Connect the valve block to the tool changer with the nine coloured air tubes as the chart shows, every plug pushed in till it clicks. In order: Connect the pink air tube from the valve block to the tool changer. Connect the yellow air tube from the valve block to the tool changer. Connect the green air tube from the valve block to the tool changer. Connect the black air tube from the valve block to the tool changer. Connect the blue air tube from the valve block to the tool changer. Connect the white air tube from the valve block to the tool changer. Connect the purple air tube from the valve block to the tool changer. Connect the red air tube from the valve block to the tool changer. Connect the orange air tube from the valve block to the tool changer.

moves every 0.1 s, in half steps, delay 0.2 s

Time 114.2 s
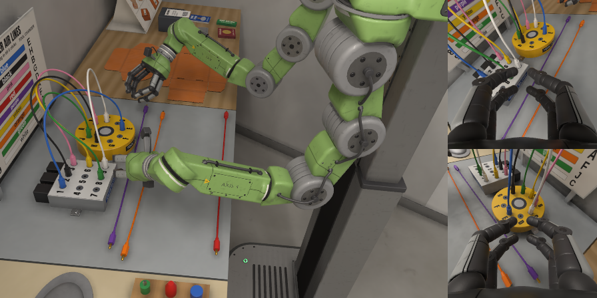C540 R444683526449566444420488558014t518485647i518515647m482515647r482485647e542660528 L450682442450560562586527543014t518515647i518485646m482485647r482515647e555661415

R510516503531478484500 L494510472469520488500
R510518503529480486500 L494512472469518486500
R510518503529480486500 L494512472467516486500
R508518501529478486500 L494514472467514486500
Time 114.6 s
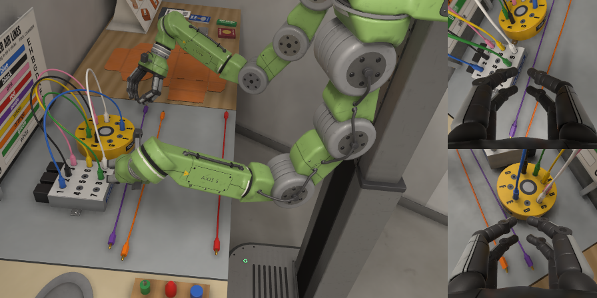C540 R446687528465582454410486542014t518485647i518515647m482515647r482485647e536657528 L449685436465577554594526524014t518515647i518485646m482485647r482515647e543658413

R508520501529478486500 L494514474467512486500
R506520500529480486500 L494518472467512486500
R506520500531480486500 L494518474465510486500
R504520498531480486500 L494520476465508484500
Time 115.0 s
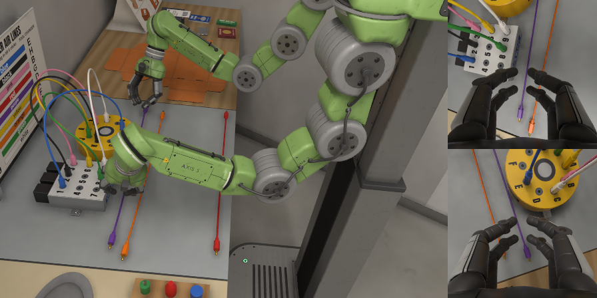C540 R448692529480593468404488525014t518485647i518515647m482515647r482485647e531655526 L448689429478591536598520508014t518515647i518485646m482485647r482515647e534655413

R502522498529480486500 L497524482467506482500
R502520498529480486500 L497528488469506482500
R502516498525482488500 L500528496473504486500
R502514496519486491500 L502522500477504489500
